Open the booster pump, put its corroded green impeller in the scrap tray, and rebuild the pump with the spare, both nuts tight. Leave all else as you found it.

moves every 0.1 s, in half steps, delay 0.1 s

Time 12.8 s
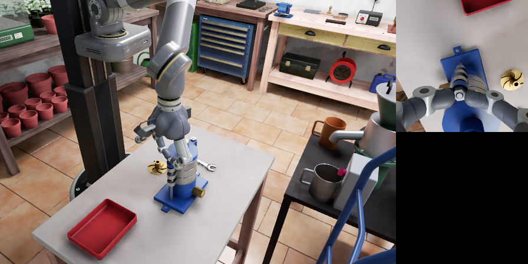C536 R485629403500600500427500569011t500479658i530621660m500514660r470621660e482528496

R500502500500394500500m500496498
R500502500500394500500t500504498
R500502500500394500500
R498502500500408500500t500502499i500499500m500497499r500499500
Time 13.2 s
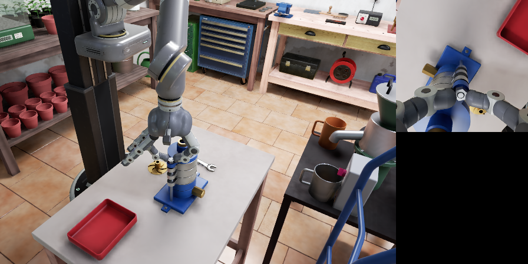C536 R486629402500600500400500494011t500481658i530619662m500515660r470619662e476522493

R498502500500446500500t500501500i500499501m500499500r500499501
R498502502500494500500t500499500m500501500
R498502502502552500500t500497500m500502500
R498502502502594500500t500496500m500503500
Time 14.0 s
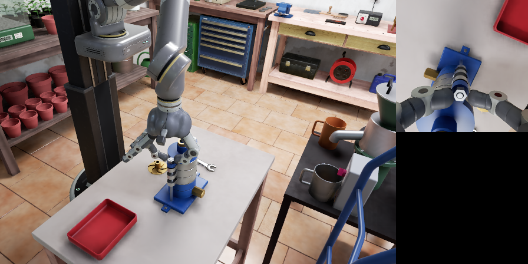C536 R485629403500600500404500528017t500477658i530619662m500518660r470619662e478524494

R502500500500608500500e532540516
R502500502500608500500t500501500i500506494m500499500r500507494
R500500502500606502500t500503499i500506495m500495498r500506495
R500500500500592500500t500504498i500502498m500494497r500502498
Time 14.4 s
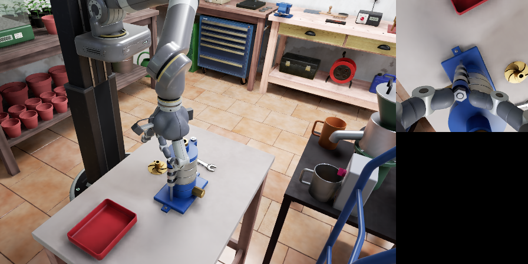C536 R486629403500600500457500590018t500478658i530618663m500519660r470618663e484532498

R500500500500550500500t500503499m500496498r500498502
R498500500500500500500t500503499i500499501m500498499
R498500500500446500500i500497502m500498500r500497502
R498500500500408500500t500503499i500496503m500497499r500498501
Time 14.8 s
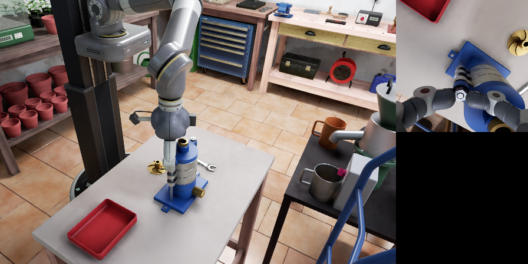C536 R486629403500600500494500600012t500480657i530620661m500515658r470620661e487536499

R498500500500394500500t500504499i500497502m500496499r500498502
R500502500500392500500t500505498i500496503m500495498r500495504
R500502500500394500500i500495503m500494498r500494505
R500502502500394500500t500506498i500494504m500493497r500497502
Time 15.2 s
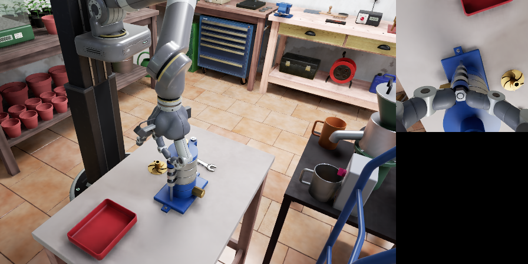C536 R485629402500600500427500569012t500480657i530616664m500515658r470617663e482528496

R500502502500394500500i500495503m500492497r500499501
R500502502500394500500t500507497i500496502m500491496
R500502502500394500500t500508497i500496502m500490496r500498501
R500502502500408500500t500505498i500499501m500493497r500499501
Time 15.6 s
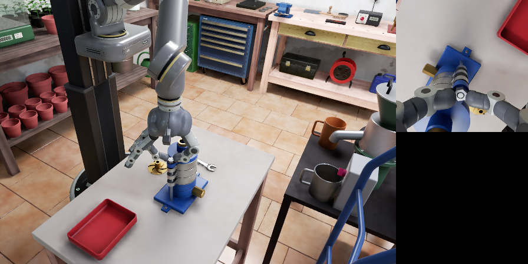C536 R485629402500600500400500494011t500481658i530609668m500515659r470614666e475521493

R500502502500446500500t500501499i500502499m500498499
R498504502500494500500t500498500m500501500r500502499
R498504502500552500500t500497500m500502500e522518510
R498502502500594500500
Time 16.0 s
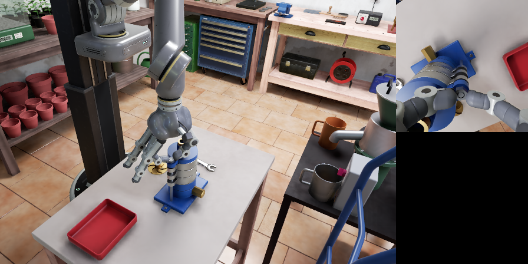C536 R486629402500600500411500454011t500481657i530609668m500515659r470614666e471518491

R500500502500608500500
R500500502500610500500
R500500500500608500500i500504498m500501500r500503497
R502500500500608500500
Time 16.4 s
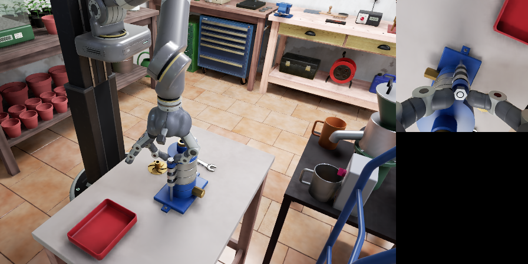C536 R485629403500600500404500529015t500478658i530610668m500517659r470613667e478524495

R500500500500606500500i500503498m500501500
R500500500500606500500t500502500i500511491m500500501r500513489
R502500500500608500500t500504499i500508493m500497499r500512490
R502502500500594500500t500506498i500501499m500493497r500508494
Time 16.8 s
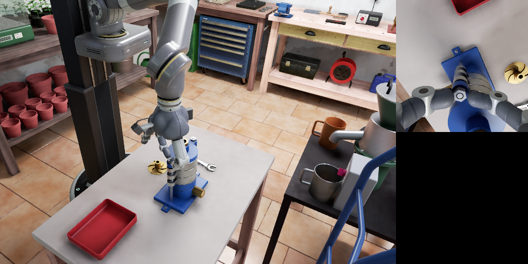C536 R485629403500600500456500590016t500478658i530615665m500518659r470612667e484531498

R500502502500550500500t500504499i500494505m500495498r500502499
R498500502500498500500i500495504m500497499
R498500502500444500500
R498502500500408500500
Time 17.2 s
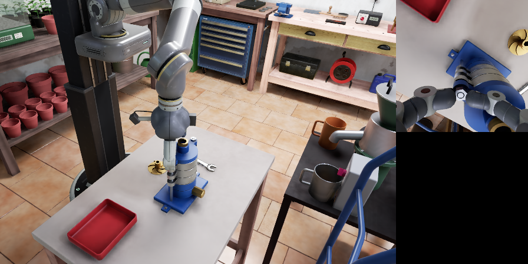C536 R486629403500600500494500600011t500480657i530616664m500515659r470618663e487535499

R498502500500394500500r500499500
R498502500500390502500
R498502500500392502500r500498501e478472488
R498502500500394500500r500498501
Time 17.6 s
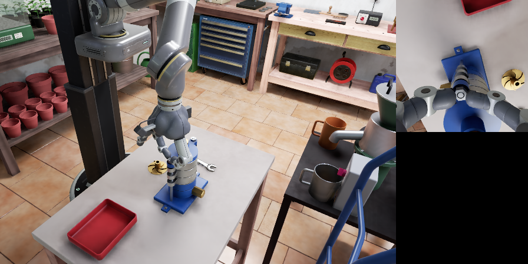C536 R486629403500600500428500569011t500480657i530615665m500515659r470617663e482528496

R498502500502394500500
R498502500500392500500
R498502500500392500500m500498500
R500502500500406500500t500502500m500499500
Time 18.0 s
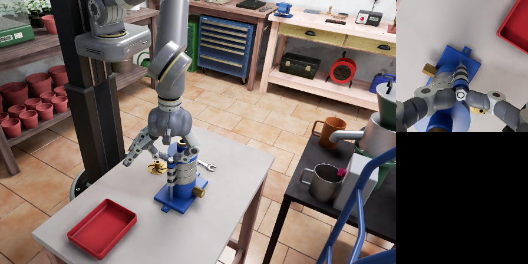C536 R486629402500600500400500495011t500481657i530615665m500515659r470615664e476522493

R500502500500446500500t500501500
R500502500500480500500t500498500m500501500
Rt500497500m500502500
hold
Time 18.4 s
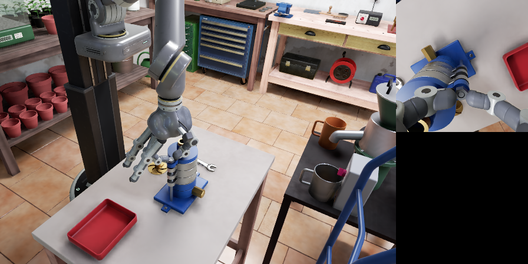C536 R486629402500600500413500451011t500481657i530615665m500515659r470615664e472518491

hold
hold
R498500502500546500500
R498500502500592500500
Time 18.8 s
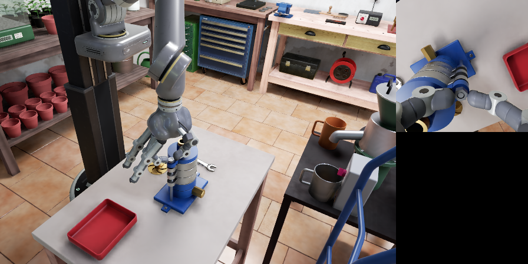C536 R485629402500600500413500451015t500479657i530615665m500517659r470615664e472519491

R502500502500608500500i500503498m500501500r500503498
R502498502500608500500
R500500500500608500500i500505496r500505496
R500500500500608500500i500505496m500501501r500505496e534538516
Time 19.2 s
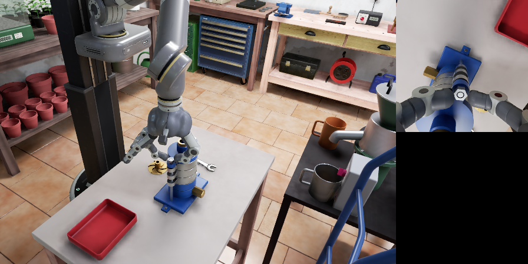C536 R486629403500600500403500525016t500478657i530617663m500518659r470617663e478523494

R502500500500608500500r500505497
R502500502500606502500i500505496r500505496
R500500500500606502500t500503500i500502498m500497499r500502499
R500500500500600500500t500504501i500502498m500497500r500502498
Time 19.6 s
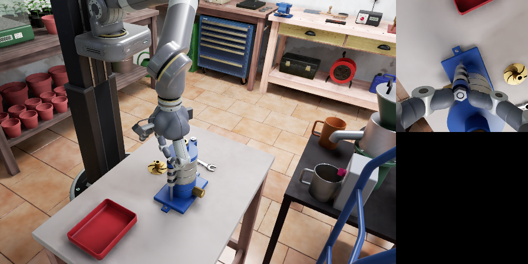C536 R486629403500600500453500588017t500478657i530623659m500518660r470623659e484532497

R500502500500558500500t500505500m500495500r500501499
R500500500500508500500t500499501m500496501
R498500502500454500500t500499500m500499500
R498502502500414500500t500502498i500497502m500496497r500502499
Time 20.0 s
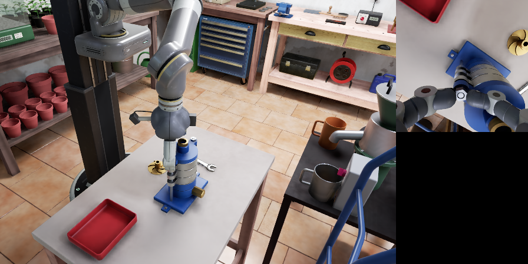C536 R486629403500600500496500600012t500480658i530624657m500515660r470622660e487536498

R498502500500396500500i500495505r500500499
R500502500500392500500t500505498i500494505m500496498r500499500
R500500500500392500500i500494505r500496503
R500500500500394500500t500504499i500498501r500496503
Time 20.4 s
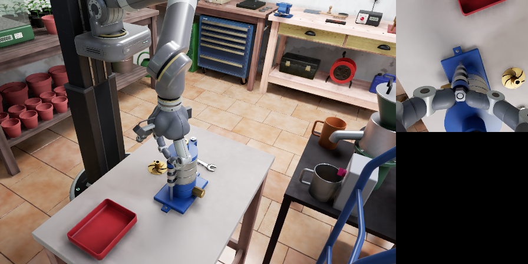C536 R485629403500600500430500572012t500480657i530622660m500514659r470621660e482528496

R500502500500394500500i500503497
R500502500500394500500r500497503
R500502502500394500500
R500502502500402500500t500503499i500505496m500497499r500499501
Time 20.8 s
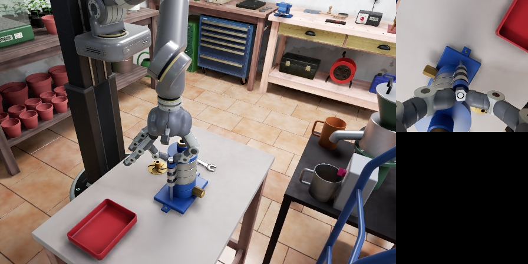C536 R485628402500600500400500499012t500480657i530614666m500515659r470617663e476522493

R500502502500438500500t500501500i500502499m500499500
R500502502500484500500t500499500i500501500m500501500r500501499
R498504502500542500500t500497500m500502500
R498504502500586500500i500499501e530526514
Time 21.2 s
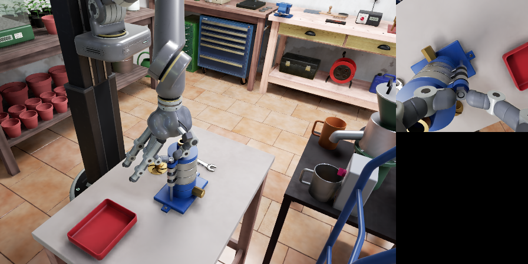C536 R486628402500600500412500453012t500480657i530615665m500515660r470616664e472518491

R500502502500606500500
R500498502500608500500
R500498500500608500500t500501500i500505496m500502500r500503497
R500500500500608500500t500501500i500508494r500505496
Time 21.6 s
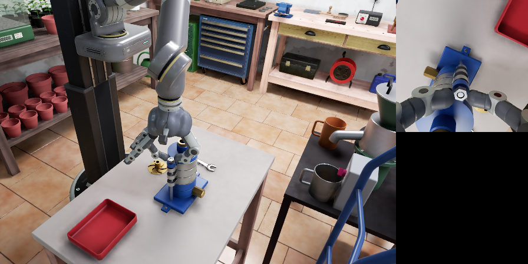C536 R485629403500600500403500525016t500478657i530614666m500517660r470617663e478524495

R502502500500608500500r500505496
R502500502500608500500t500501500i500507493m500499500r500506496
R500500502500606500500t500503499i500504496m500496498r500501499
R500500500500598500500t500504498i500500499m500493497r500495504
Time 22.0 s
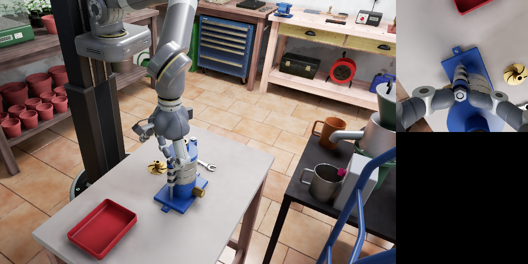C536 R486629403500600500453500588017t500479657i530620662m500518660r470623659e484531497

R500500500500560500500t500503499i500499500m500496498r500495504
R500500500500510500500
R498500500500454500500t500503499m500497499
R498502500500412500500t500504499i500504497m500496499r500504497
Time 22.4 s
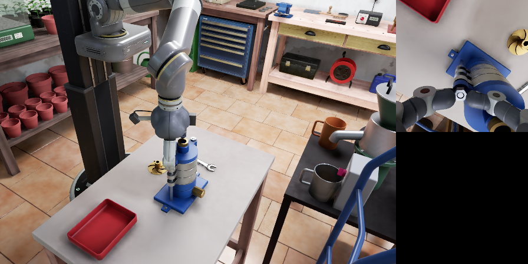C536 R486628403500600500496500600012t500480657i530614666m500515658r470615665e487535499

R498502500500396500500r500503498e480470488
R500500502500394500500t500505499i500504497m500494498
R500502502500394500500t500505498i500501499m500494497
R500502502500394500500t500504499m500496499r500499500
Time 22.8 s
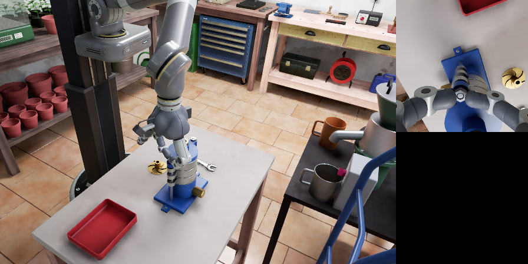C536 R485628402500600500430500572010t500481657i530617664m500514658r470617664e482528496

R500502502500394500500m500495498
R500502502500394502500t500505498i500499501r500499501
R500502502500394500500t500506498i500497502m500493497r500494504
R500502502500400500500t500505498i500497502m500494497r500495504
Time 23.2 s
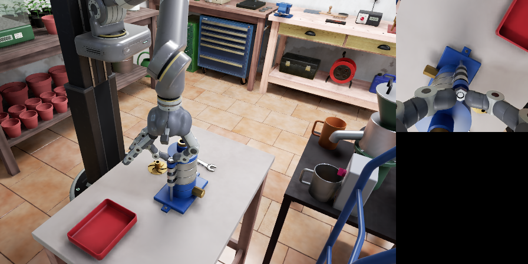C536 R485628402500600500400500499010t500481657i530616664m500514659r470616664e476522493

R500504502500436500500t500501499i500499500m500498499r500499501
R498504502500484500500t500499500i500503498m500501500r500504497
R498504502502542500500t500497500i500503498m500502500r500503497
R498502504502588500500t500496500m500503500
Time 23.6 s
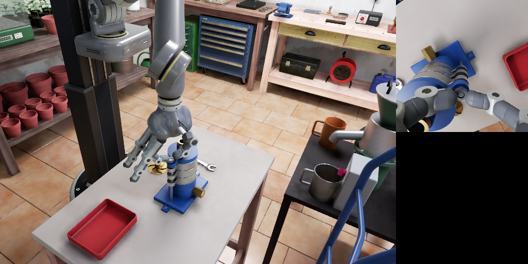C536 R486628402500600500412500453010t500481657i530614665m500514659r470615665e472518491

R500502502500608500500t500497500m500502500r500499500
R500500502500610500500r500499500
R500500502500608502500t500500501i500504497m500502500r500509493e536536518
R500500500500608502500i500505496m500502501r500512490
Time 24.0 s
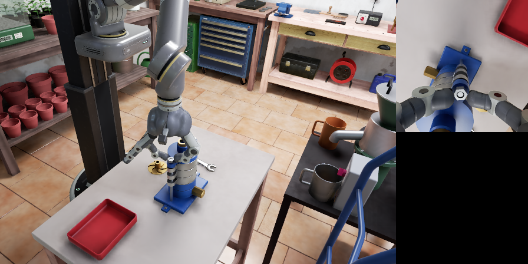C536 R485629403501600500403500525015t500478657i530616664m500517659r470608670e477523494

R502502500498608500500i500505495r500513490
R500500500498606500500t500501500i500505495r500513489
R500500500500606500500t500503499i500503497m500497499r500510492
R502500500500600500500t500504498i500502498m500496498r500505495
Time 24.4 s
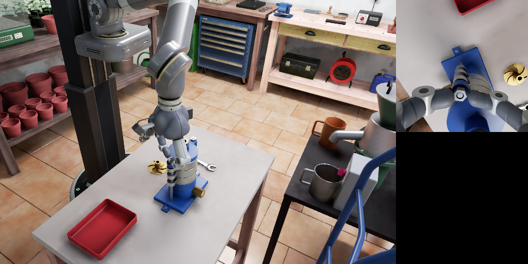C536 R486629403500600500452500588017t500478658i530619662m500518660r470616665e484531498

R502500500500560500500i500501499m500496498r500502499
R500500502500510500500t500503499m500497499
R498500500500454500500i500502498r500496503
R498500500500412500500r500495504
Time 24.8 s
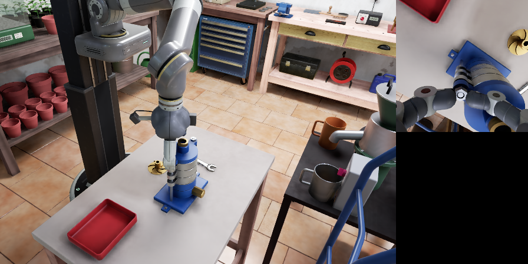C536 R486629403500600500496500600011t500481657i530617664m500514658r470620661e487536499

R498500500500396500500t500503499m500497499
R498500502500394500500t500504499i500503497m500496499r500496503
R498500502500394500500i500503498m500495499r500496502
R498502500500394500500t500505498i500503498m500495498r500496503e476474488
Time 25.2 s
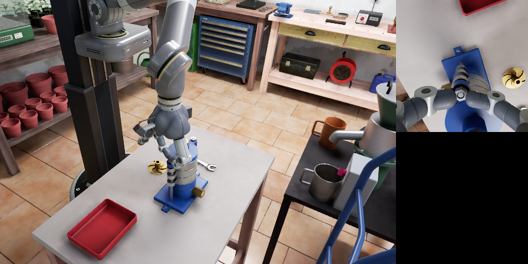C536 R486628403500600500430500572011t500481657i530614666m500514658r470615664e482528496

R498502500500394500500t500506498i500503498m500494497r500497502
R498502500500394502500t500507498i500501499m500493497r500497502
R500502500500394502500t500507497m500492496r500497502
R500502500500400500500t500505498m500494497
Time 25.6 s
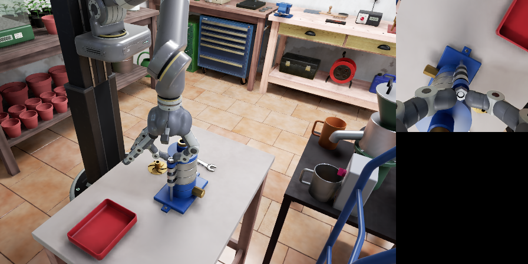C536 R486628402500600500400500499010t500481657i530616664m500514659r470611667e476522494

R498502500500438500500t500501499m500497499r500501500
R498504500500476500500t500499500m500501500r500502499
Rt500497500i500504497m500502500
Rt500497500m500503500
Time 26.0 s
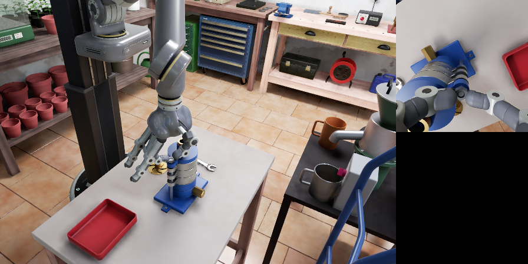C536 R486628402500600499413500451010t500481657i530613667m500514659r470611668e472518492

Rm500502500
Rt500498500
R500498500500508500500
R500498502500546500500
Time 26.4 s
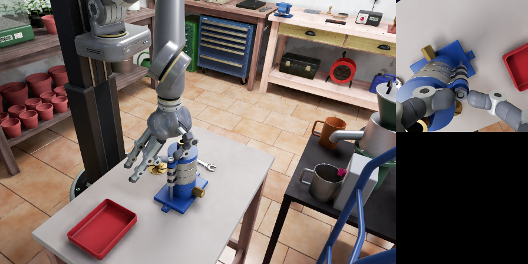C536 R485629402500600500413500451015t500479657i530616665m500517659r470611667e472519491

R500500502500586500500i500503497m500501500r500504497
R500500502500604500500i500506495m500502501r500508493
R500500500500608500500r500509493
R500500500500608500500i500505496
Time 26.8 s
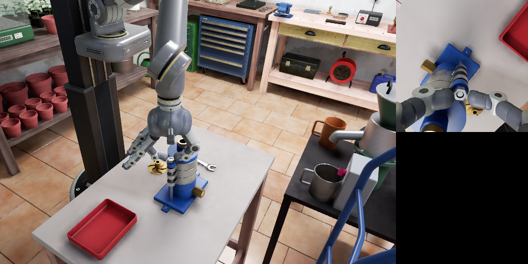C536 R485628403500600500400500504016t500478657i530616664m500518659r470615665e476522494

R502500502500608500500i500503497
R502500502500608500500i500502498r500501499
R502500502500608500500i500504496r500504497
R500500500500606500500t500503500i500504496m500497499r500502498e528542514
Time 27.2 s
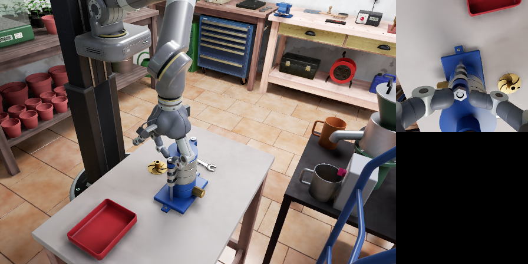C536 R486628403500600500436500577018t500478657i530620662m500519660r470621660e482529497

R500502500500598500500t500505498i500501499m500492496r500495504
R502502500500560500500t500509496i500497502m500487493r500493506
R500500500500510500500t500508496i500495504m500488494r500492506
R498500500500454500500t500507497i500496503m500491496r500492506
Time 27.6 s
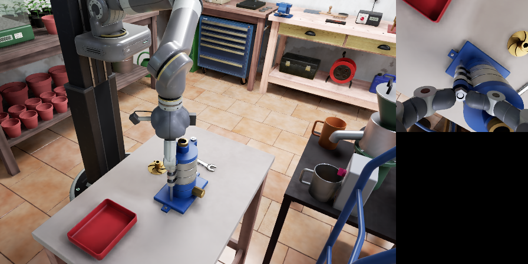C536 R486629403500600500497500600011t500480657i530617664m500514657r470619662e487536499

R498500500500412500500t500508496m500489495r500492506
R498500500500396500500t500509496i500500499m500488494r500492505
R498500500500394500500t500510496i500501499m500487494r500492505
R498502500500394500500i500501499m500486493r500494504
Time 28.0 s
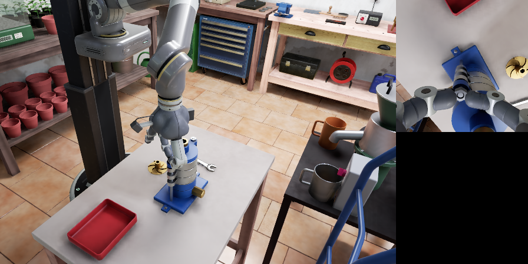C536 R486628403500600500446500584010t500481657i530610669m500514658r470610668e484531497

R498502500500394500500t500511495m500485492r500493504
R498502500500394500500i500502498
R500502500500394500500t500512494i500502498m500484491
R500502500500394500500r500496502
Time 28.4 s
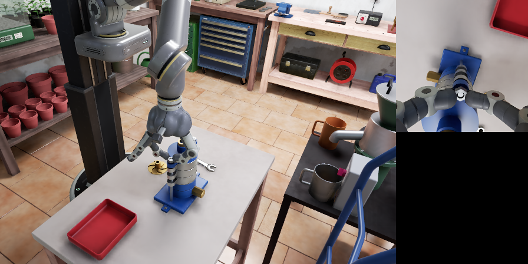C536 R485628402500600500402500519010t500481657i530606672m500514659r470602673e477523494

R500502500500402500500t500509495i500504498m500487493
R498504502500438500500t500503499i500503498m500495498r500499500
R498504502500484500500t500499500i500502499m500501500r500502499
R498504502502542500500t500497500m500502500
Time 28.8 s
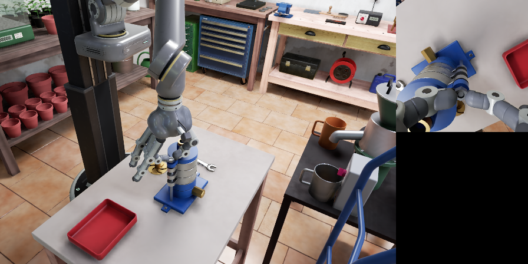C536 R486628402500600500412500453009t500482657i530606672m500514659r470598675e472518491

R498504502502588500500t500496500i500498501m500503500
R500502502500606500500t500497500i500499500e536532518
R500500502500610500500i500501499m500502500r500502499
R500500502500610500500t500499500
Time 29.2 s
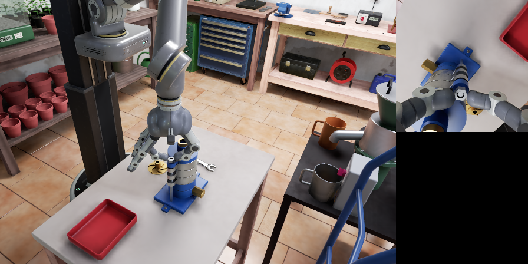C536 R485628402500600500400500503015t500478657i530604673m500516659r470601673e476522493

R500500500500608502500
R500500500500608502500t500500501i500504498r500504497
R502500502500608500500t500501500i500519486m500501501r500522484
R502500502500608500500t500503499i500516488m500498499r500520486
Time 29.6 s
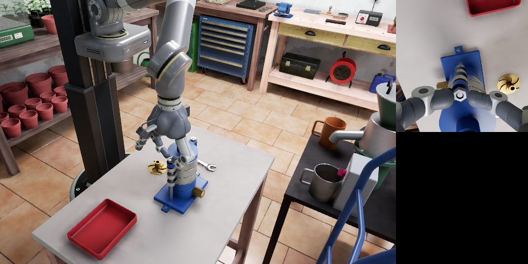C536 R485628403500600500436500576017t500478657i530607671m500518659r470603672e483530497

R500502500500600500500t500506498i500508493m500494498r500509494
R500502500500558500500t500504499i500500499m500496499r500497503
R500500500500510500500i500498501
R498500500500454500500t500502500i500496503m500499500
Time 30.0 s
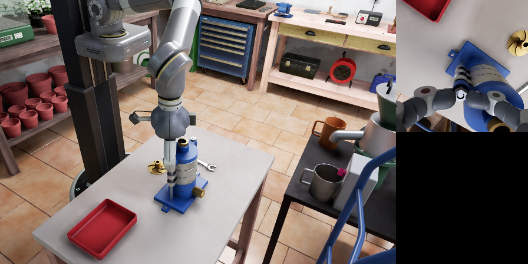C536 R486628403500600500497500600011t500481657i530619661m500514658r470619662e487536499

R498500500500412500500m500498500r500502498
R498500500500396500500t500503499
R500502500500394500500
R500502500500394500500r500499501
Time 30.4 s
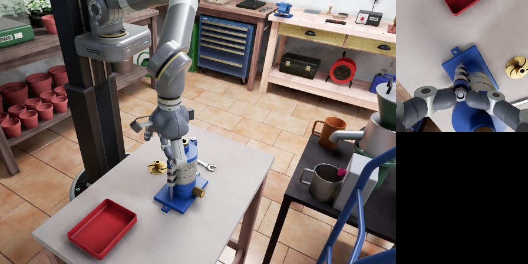C536 R485628403500600500446500584011t500481657i530616664m500514659r470617663e483530497

R500502502500394500500r500497502e478472490
R500502502500394500500m500497499
R500502502500394500500r500499500
R498502500500394500500r500499500
